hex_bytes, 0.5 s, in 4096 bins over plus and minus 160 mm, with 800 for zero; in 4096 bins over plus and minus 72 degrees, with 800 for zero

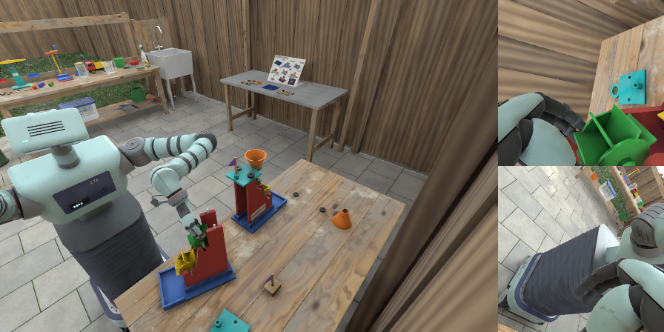R -702 594 165, 20 98 7, -45 2 89, 49, tips 13 8 105, 18 69 105, 3 69 105. L -177 613 490, 40 91 13, -40 4 92, 38, tips 13 -12 104, 18 -63 106, 3 -61 105. Base. Camera 867, -2 59 81, 100 3 0

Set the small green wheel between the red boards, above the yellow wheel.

8008008008008008006568008008008008008008008008008327F086A800800800B7F800800800800800800800800800800800800
